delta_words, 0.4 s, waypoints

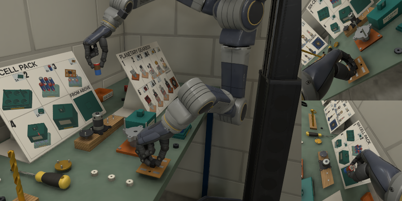R -198 197 928, 3 100 -6, -93 1 -38, 7, tips 14 32 124, 15 64 125, 6 45 62, -10 43 55, -22 42 50. L 3 403 613, 0 100 0, 92 0 -39, 9, tips 15 -35 124, 24 -59 125, 7 -59 125, -10 -43 56, -22 -42 51. Base. Camera 439, 0 34 94, 100 1 0

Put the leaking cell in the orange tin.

R left 31 up 7 away 141 tipaway 8 cw 12 tipright 5 close 7t502513496i502486496r500500500l500500500 L away 1 close 9t503484495i498508497m499506498r500501500l500500500 B500500500
